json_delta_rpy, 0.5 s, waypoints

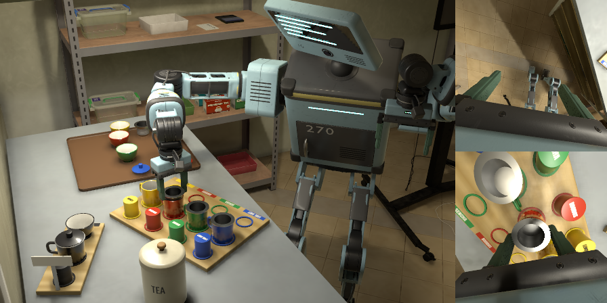R 502 -419 856, 0 0 -100, 82 -58 0, 65. L 392 202 1058, 0 0 -100, 0 -100 0, 110. Base. Camera 1640 151 1654, -84 -29 -46, -33 94 0

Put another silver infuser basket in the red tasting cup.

{"right": {"position": {"x": 0.1, "y": -0.1, "z": -13.5}, "grip": 0.50}, "left": {"position": {"x": 0.2, "y": 0.1, "z": -0.2}}, "base": {"forward": 0.0, "left": -0.3, "turn_left": 0.0}}
